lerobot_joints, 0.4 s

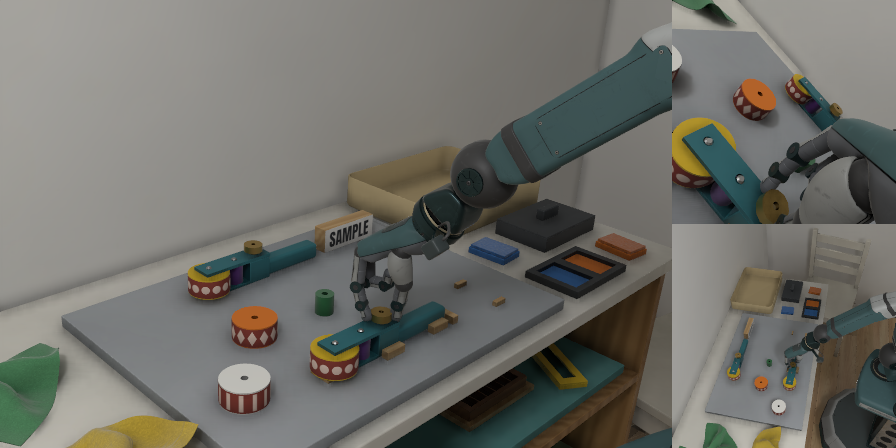R joints -25 -2 133 13 0, 446 193 894, 0 0 -100, 91 42 0, 4, tips 3 33 125, 28 59 126, 6 45 69. Torso joints 480. Camera -310 691 1400, 80 -45 -40, -47 -88 4
{"j1.pos": -24.5, "j2.pos": -2.2, "j3.pos": 132.5, "j4.pos": 12.9, "j5.pos": -0.2, "grip.pos": 4, "thumb_x.pos": 2.8, "thumb_y.pos": 33.0, "thumb_z.pos": 124.8, "index_x.pos": 27.9, "index_y.pos": 59.2, "index_z.pos": 125.5, "middle_x.pos": 6.4, "middle_y.pos": 44.6, "middle_z.pos": 69.3, "t1.pos": 479.9}

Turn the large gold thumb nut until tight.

{"j1.pos": -24.5, "j2.pos": -2.1, "j3.pos": 132.5, "j4.pos": 12.9, "j5.pos": -0.2, "grip.pos": 0, "thumb_x.pos": 17.3, "thumb_y.pos": 41.6, "thumb_z.pos": 120.8, "index_x.pos": 18.2, "index_y.pos": 52.7, "index_z.pos": 121.2, "middle_x.pos": 6.4, "middle_y.pos": 44.5, "middle_z.pos": 68.5, "t1.pos": 479.9}
